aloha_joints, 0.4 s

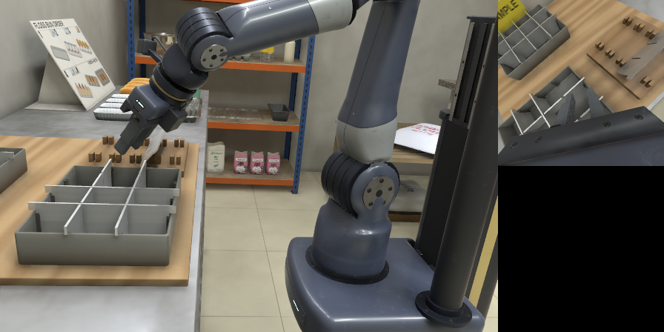R joints -15 4 103 -33 50 -119, 475 17 111, 53 -29 -80, -48 -88 0, 26. Torso joints 293. Base. Camera 358 726 329, -11 -94 -33, -99 10 7
[-0.269, 0.064, 1.796, -0.583, 0.870, -2.084, 0.24, 0.293, 0.000, 0.000, 0.000]

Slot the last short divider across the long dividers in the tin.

[-0.190, 0.094, 1.770, -0.658, 0.982, -1.876, 0.24, 0.293, 0.000, 0.000, 0.000]
